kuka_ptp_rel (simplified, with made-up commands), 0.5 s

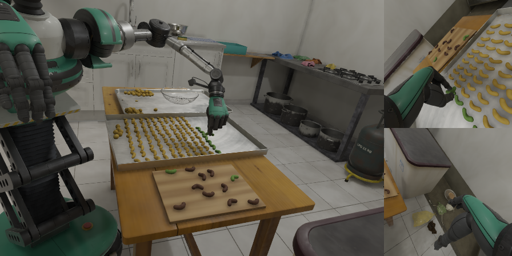R joints 97 52 -50 122 69 -105 58, 488 -167 337, 0 0 -100, 100 0 0, 96, tips 15 -12 123, 21 106 124, 4 106 125, -13 107 122, -28 104 102. L joints 72 103 -80 98 130 -48 -68, 415 487 65, -1 1 -100, -73 69 1, 0, tips 15 -35 125, 16 -55 126, 6 -43 66, -10 -41 60, -21 -40 54. Torso joints 161. Base. Camera 903 -307 490, -54 74 -41, 76 63 13

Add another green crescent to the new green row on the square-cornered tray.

L: PTP_REL {A1 0.84, A2 -0.54, A3 -1.46, A4 -8.94, A5 5.03, A6 -18.04, A7 -25.62}
